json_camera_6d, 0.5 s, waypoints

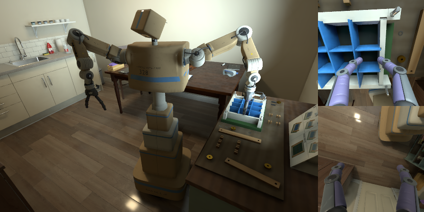R -440 10 1181, 6 87 49, 95 10 -29, 126, tips 0 -74 146, 0 74 147. L 566 29 1118, 6 86 50, -53 46 -72, 37, tips 0 24 150, 0 -29 152. Base. Camera 713, -6 -87 -49
{"right": {"position": [-0.440, 0.010, 1.181], "rotation": [0.302, -0.488, 0.819, 0.951, 0.099, -0.292], "gripper": 0.126, "thumb": [0.000, -0.074, 0.146], "index": [0.000, 0.074, 0.147]}, "left": {"position": [0.566, 0.029, 1.118], "rotation": [0.847, 0.221, -0.484, -0.528, 0.458, -0.715], "gripper": 0.037, "thumb": [0.000, 0.024, 0.150], "index": [0.000, -0.029, 0.152]}, "base": [0.000, 0.000, 0.000]}

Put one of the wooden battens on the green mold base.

{"right": {"position": [-0.440, 0.010, 1.181], "rotation": [0.303, -0.489, 0.818, 0.951, 0.099, -0.292], "gripper": 0.126, "thumb": [0.000, -0.074, 0.146], "index": [0.000, 0.074, 0.147]}, "left": {"position": [0.563, 0.033, 1.116], "rotation": [0.845, 0.239, -0.479, -0.532, 0.462, -0.709], "gripper": 0.119, "thumb": [0.000, 0.064, 0.146], "index": [0.000, -0.066, 0.146]}, "base": [0.000, 0.000, -0.001]}
